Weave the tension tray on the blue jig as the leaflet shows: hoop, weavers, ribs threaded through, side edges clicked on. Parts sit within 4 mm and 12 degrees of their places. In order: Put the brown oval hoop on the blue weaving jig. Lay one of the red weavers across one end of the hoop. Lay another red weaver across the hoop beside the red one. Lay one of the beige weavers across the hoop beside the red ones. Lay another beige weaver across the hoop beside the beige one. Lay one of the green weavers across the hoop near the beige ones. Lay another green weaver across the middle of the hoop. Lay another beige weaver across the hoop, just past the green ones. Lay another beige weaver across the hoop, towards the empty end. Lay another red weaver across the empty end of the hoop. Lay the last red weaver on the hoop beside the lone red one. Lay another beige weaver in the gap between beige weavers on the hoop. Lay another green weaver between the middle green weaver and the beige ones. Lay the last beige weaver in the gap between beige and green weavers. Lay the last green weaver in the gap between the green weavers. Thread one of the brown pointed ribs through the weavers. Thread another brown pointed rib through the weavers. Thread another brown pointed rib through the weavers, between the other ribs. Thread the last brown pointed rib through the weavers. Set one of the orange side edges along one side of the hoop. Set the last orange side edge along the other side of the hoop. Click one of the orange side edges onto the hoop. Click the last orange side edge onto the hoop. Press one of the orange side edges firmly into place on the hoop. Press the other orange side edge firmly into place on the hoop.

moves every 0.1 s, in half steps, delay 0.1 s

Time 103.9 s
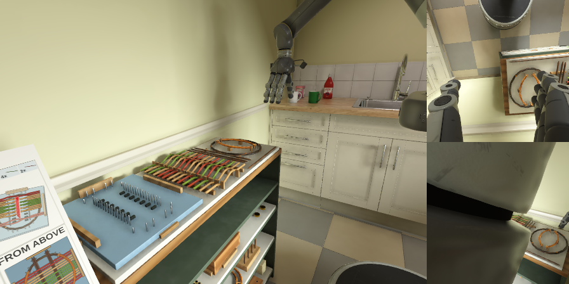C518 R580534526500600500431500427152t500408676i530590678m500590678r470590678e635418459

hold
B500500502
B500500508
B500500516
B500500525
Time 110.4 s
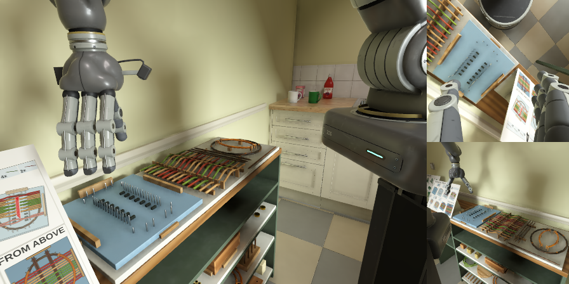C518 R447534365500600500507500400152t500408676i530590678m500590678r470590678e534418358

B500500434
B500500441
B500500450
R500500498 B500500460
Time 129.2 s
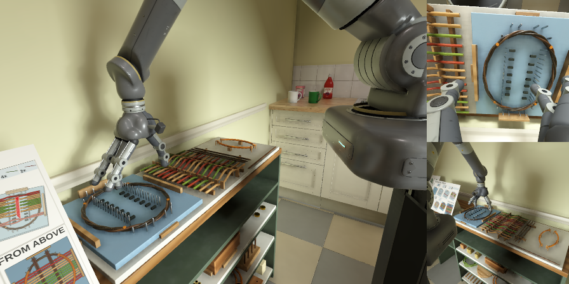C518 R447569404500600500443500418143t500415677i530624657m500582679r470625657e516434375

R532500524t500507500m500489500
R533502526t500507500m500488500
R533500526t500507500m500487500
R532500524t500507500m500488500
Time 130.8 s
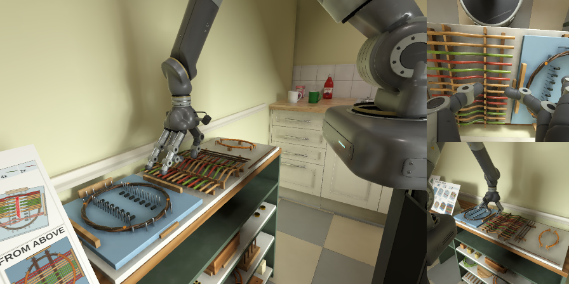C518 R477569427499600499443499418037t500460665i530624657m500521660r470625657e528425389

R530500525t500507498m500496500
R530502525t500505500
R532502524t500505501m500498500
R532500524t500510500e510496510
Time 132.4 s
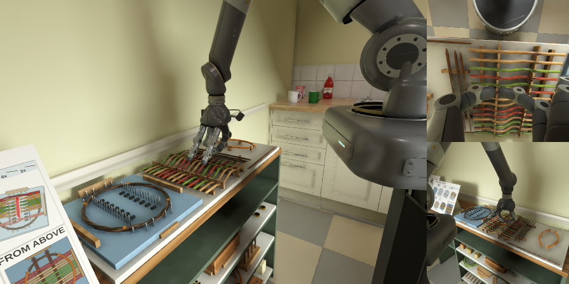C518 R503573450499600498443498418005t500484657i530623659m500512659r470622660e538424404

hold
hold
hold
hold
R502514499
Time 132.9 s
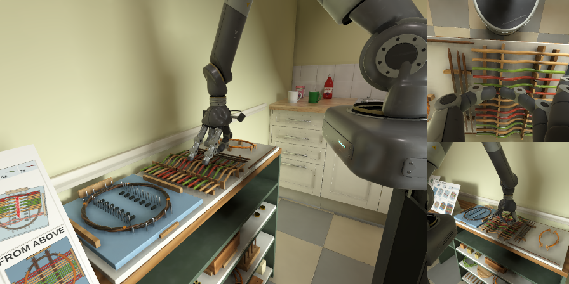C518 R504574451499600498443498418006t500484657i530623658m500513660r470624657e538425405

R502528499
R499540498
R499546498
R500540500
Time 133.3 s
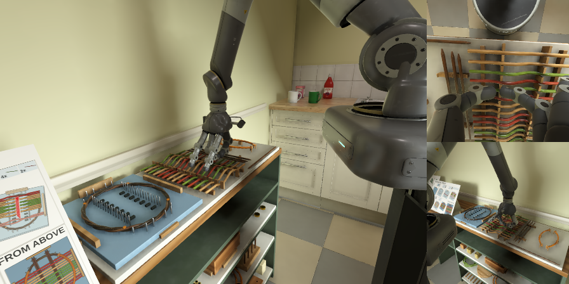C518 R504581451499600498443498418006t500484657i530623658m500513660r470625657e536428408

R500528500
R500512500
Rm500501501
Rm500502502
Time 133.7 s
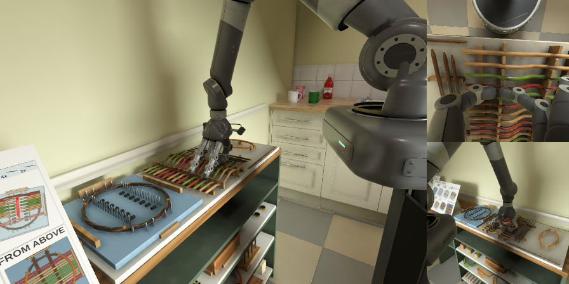C518 R504585451499600498443498418004t500484657i530623658m500511659r470625657e533431411

R500502500m500503502
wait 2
R497502495m500504503
R493502487
R490502483
R489502481m500505503
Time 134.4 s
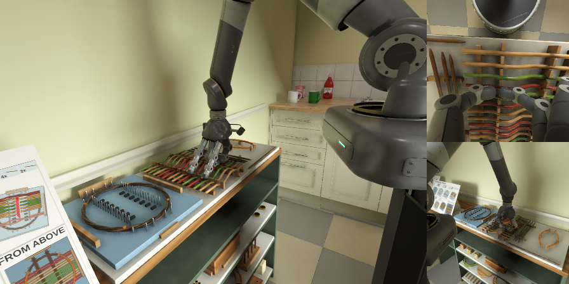C518 R503586450499600498443498418004t500484658i530623658m500512659r470625657e533431410

R488502484m500505504
R490500485
R495490489500506500500m500505504
R500480493498512501500
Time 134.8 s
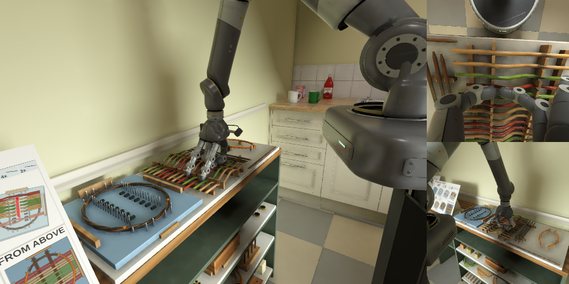C518 R500585446499600498443498418005t500484658i530623658m500513660r470625657e532431408

R502476496497528502500m500502501
R500480497498544504500m500498498
R498490494501554504500
R497498490503560505500m500497498
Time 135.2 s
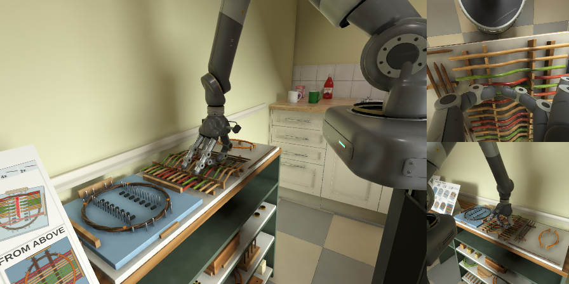C518 R501581445497600497430496428009t500484658i530623658m500516663r470625657e534428405

R493502487506568505500e480496458
R492502486508576504500
R488502484510578503500
R488502484510580500500
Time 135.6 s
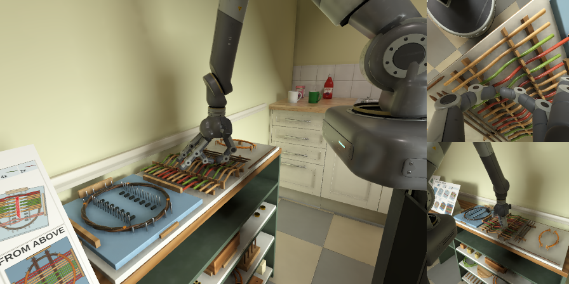C518 R499581443493600505403494478006t500484658i530623658m500514660r470625657e530427397

R487504485510578500500
R487504485509574499500
R489508488508562497500
R489516491506548498500e453542435
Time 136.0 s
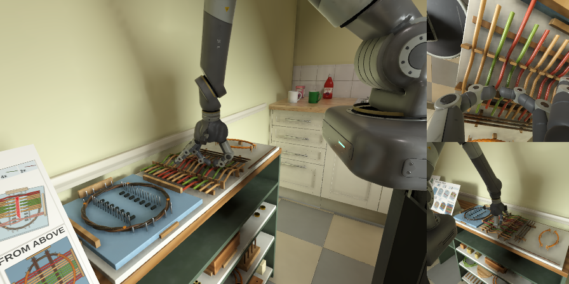C518 R497582440499599514407494536006t500484658i530623658m500513660r470625657e519431379

R494524495503526498500
R499526498
R501516502
hold
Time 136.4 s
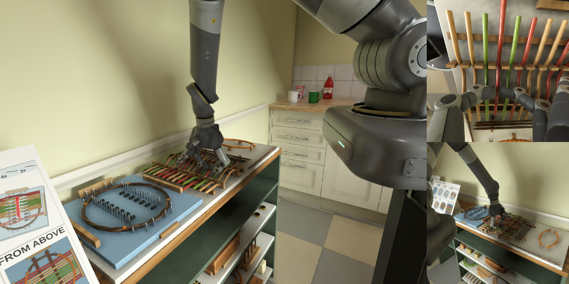C518 R495585438504599517418494557006t500484658i530623658m500513660r470625657e512439371

hold
hold
hold
hold
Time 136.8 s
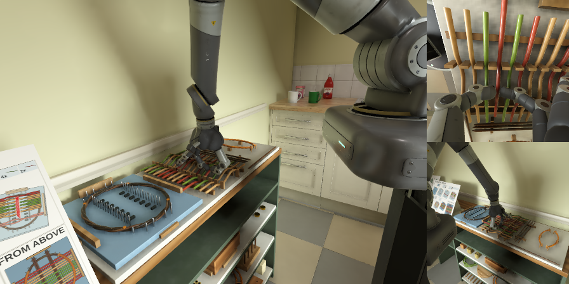C518 R495587439504599517417494556006t500484657i530623658m500513660r470625657e512439372

hold
Rt500504501i500501498m500495500
hold
Rt500499500m500498500
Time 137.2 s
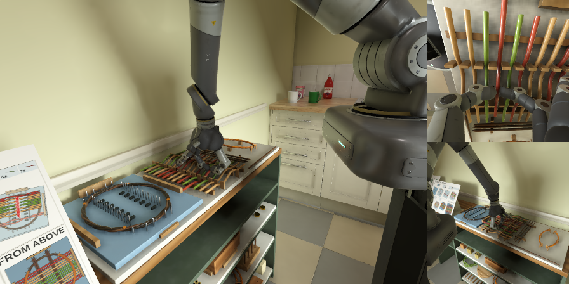C518 R495587439504599517417494556004t500485658i530623659m500513660r470625657e512439372

Rt500500498i500503497m500497497r500499501
R500502500t500502498i500501499m500495496r500494505
Rt500503498i500499500r500493506
Rt500503499i500499501r500492506
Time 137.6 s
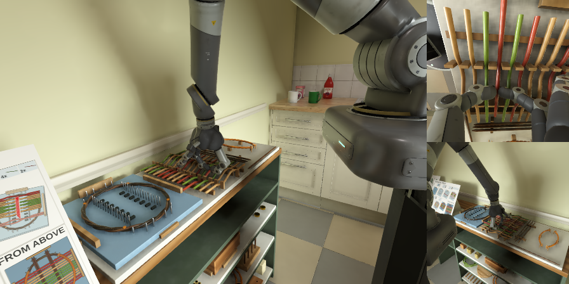C518 R495587439504599517417494556002t500485658i530619662m500511659r470623658e512439372

Ri500499500m500496499r500492506
Rr500493505
Rr500494504
R500498500i500495504
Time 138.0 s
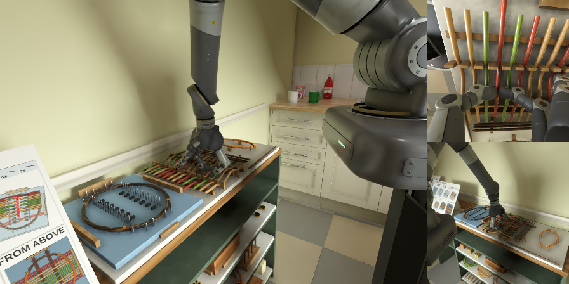C518 R495587439504599517417494556002t500486658i530615665m500510660r470614665e512439372

R502488499
R502474499
R500458500t500504498i500498501m500495497r500497502
R494448495t500505498m500494497r500495503
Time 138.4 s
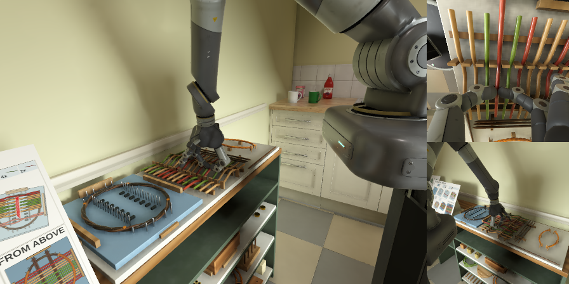C518 R495584439504599517417494556001t500486658i530611668m500510660r470610668e513437371

R487444482501500502500i500497501r500493504
R474450464t500505497i500494504m500492496r500493504
R459470443504500502500t500506497i500492505r500493504
R449490428505500504500i500492505r500493504
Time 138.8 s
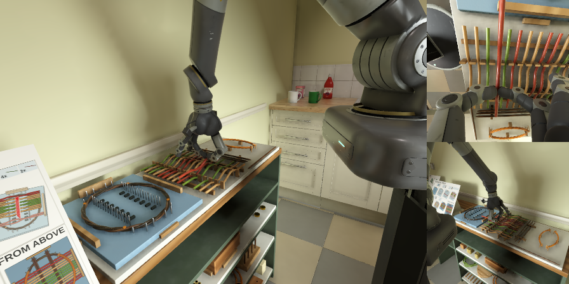C518 R492572434502598517417492556001t500486658i530608670m500510660r470604672e519430363

R443500420505500504500e500514421
R442502419505498504500
R441502417505498504500i500497501m500491495r500497501
R441502417505498504500
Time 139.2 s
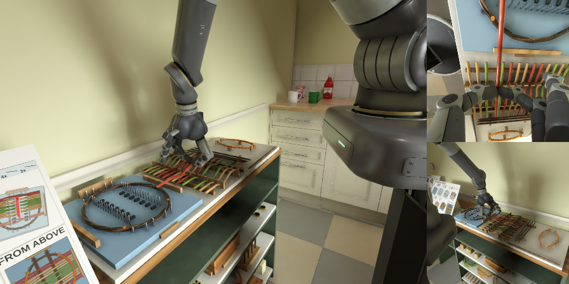C518 R480571418499598521417488555001t500487658i530600674m500511660r470597675e520433346

R441502417505498504500
R442502416505498504500i500497501
R442500419503498505500
R448506427503500505500e507534441
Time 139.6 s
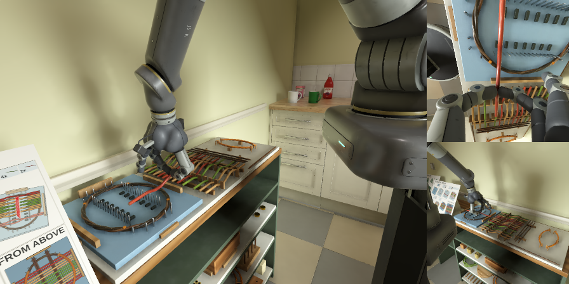C518 R467571399497597525417483553001t500487658i530597675m500511660r470595676e521438330

R459518443502500503500e499538451
R472530461501498502500e492532471
R486532483e489522491
R497526495e490514500
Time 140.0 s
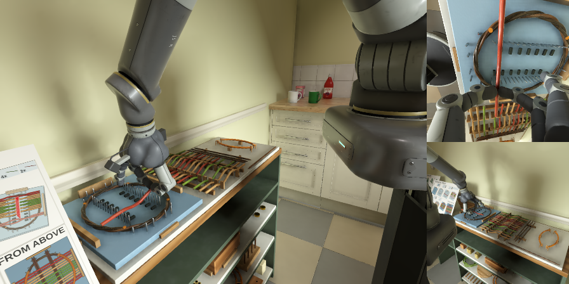C518 R457575386494596527417480553001t500487658i530595676m500511660r470595676e521446320

R500512500e497504502
Re500498503
hold
hold
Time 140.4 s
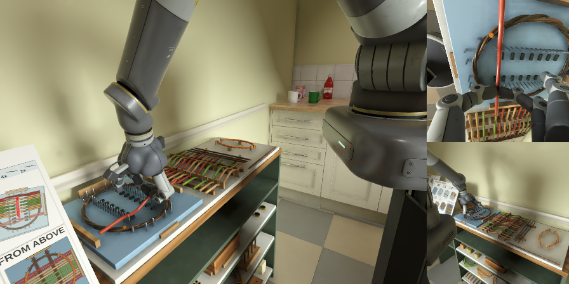C518 R457578385494596527417480552001t500487658i530595676m500511660r470595676e520448320

hold
R502508499502504499500
R503516498506508498500
R500520497
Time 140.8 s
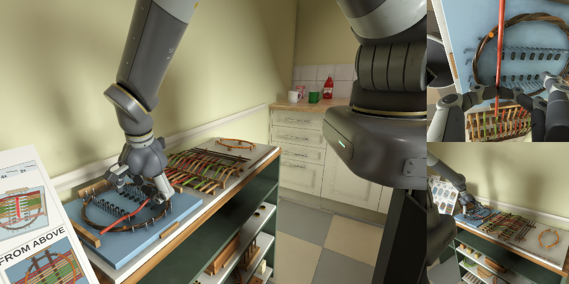C518 R457579385495596528418480554001t500487658i530595676m500511660r470595676e520449319

R497520495503502498500
R494512495
R493506493
hold
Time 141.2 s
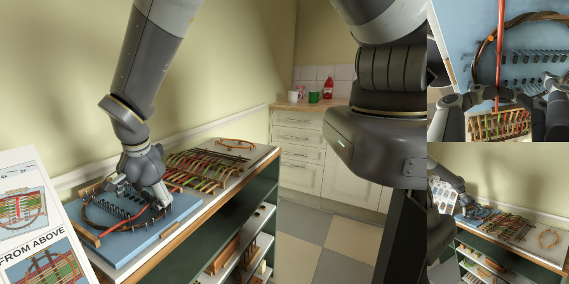C518 R457583385497595530419480555001t500487658i530595676m500511660r470595676e518454316

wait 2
Rt500503498m500496498
Rt500501500m500499500
Rt500498500m500502500
Rt500497500m500503500
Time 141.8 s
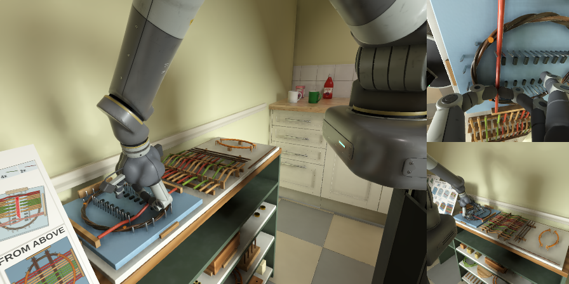C518 R456583384497595531419480555001t500487658i530595676m500511660r470595676e518454316

R499500498
Rt500499500i500512494r500512494
Ri500517491r500520489
Ri500517490r500520488
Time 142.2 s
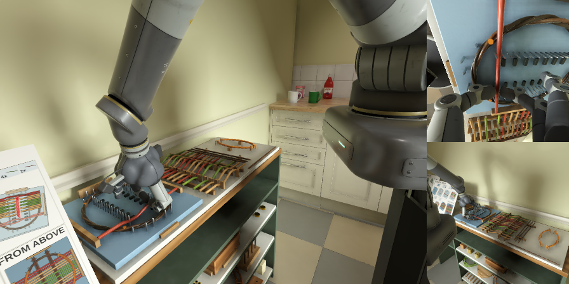C518 R456583384497595530419480555006t500484658i530598675m500513660r470597675e518454316

R500492503i500516489r500516489
R501480502i500513490r500511491
R502468503500498500500r500508494
R506456508500494500500i500505496
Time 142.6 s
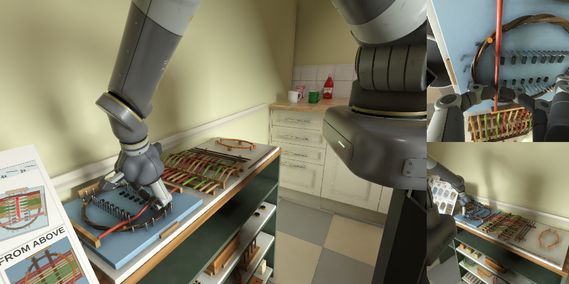C518 R456581384497595530419480555006t500484658i530620661m500513660r470620661e519453316

R514458522497486500500
R527472547494472499500r500501499
R536486568493462497500
R539496575490456497500i500501498
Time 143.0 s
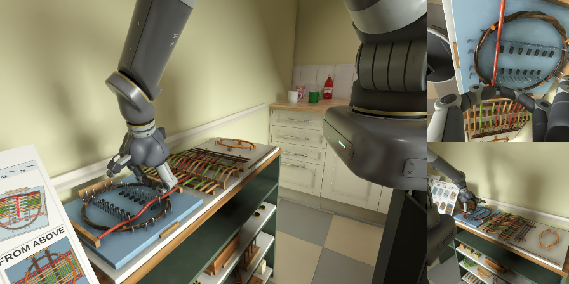C518 R459573389493596528413481545006t500484658i530623658m500513660r470624657e522442323

R539500575490454497500e499444619
R539500575492456496500i500503497e501462605
R540500572492456496500i500503497e503472596
R538498574494454495500i500503497e504478595
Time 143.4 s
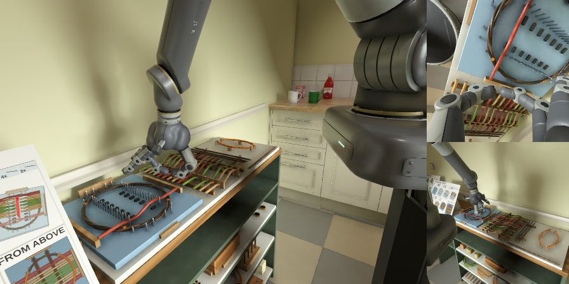C518 R468572406488597519402485514006t500484658i530620661m500513660r470625657e522430348

R538500574494456495500i500503497e507482599
R539502575493454493500i500503497e511488601
R541502581494450492500i500503497e512494599
R543500587494448492500e512500595
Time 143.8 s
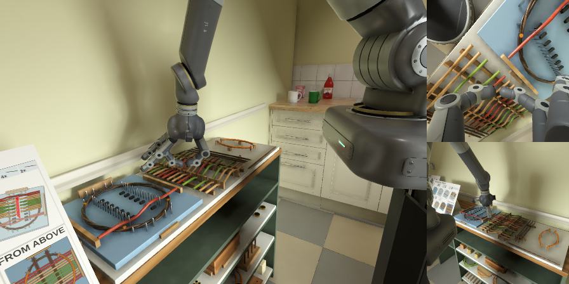C518 R476573422487599509403489480006t500484658i530619662m500513660r470625657e524426370

R544500589493446490500i500503497e512508589
R544502592495444489500i500503497e511514583
R544502592497444490500i500503497
R539506582499448491500i500504496
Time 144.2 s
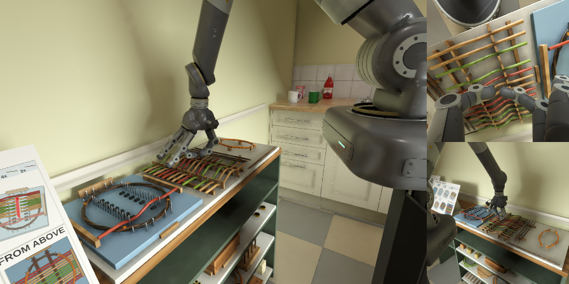C518 R486573441493600500419494442006t500484658i530617664m500513660r470625657e526427390

R532522565500458493500
R521536546501472494500i500506495
R511544522502486496500
R503544505
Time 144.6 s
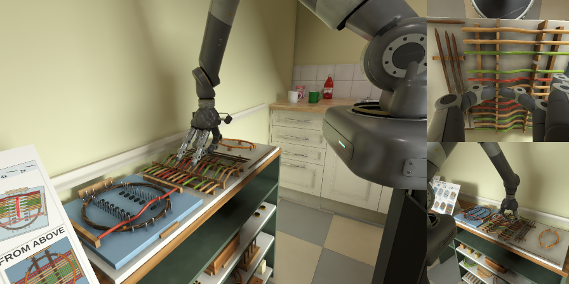C518 R493577456499600498442497419006t500484658i530616665m500513660r470625657e527432403

R500536500i500505496
R500524500i500505496
R500510500i500505496
Ri500504496
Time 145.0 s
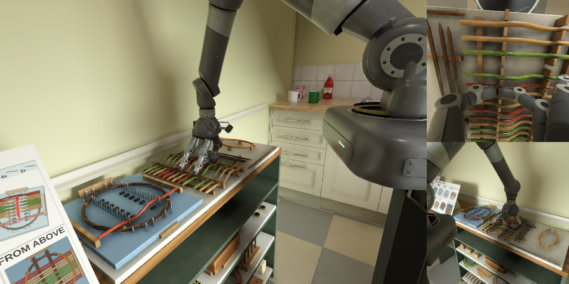C518 R494585457499600499443498418005t500484658i530620661m500513660r470625657e524437406

Ri500503497
hold
hold
R497502492m500502502
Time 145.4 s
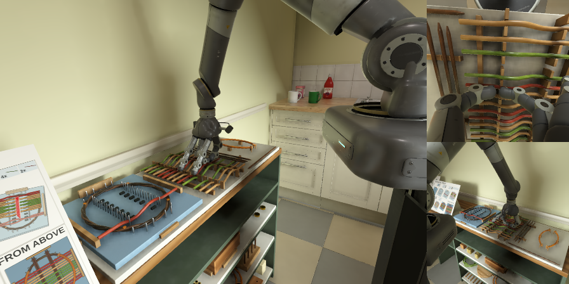C518 R494585457499600499443498418005t500484658i530624657m500512659r470625657e524437406

R493504487
R490502483m500503502
R489502481m500504503
R489502481e488502484
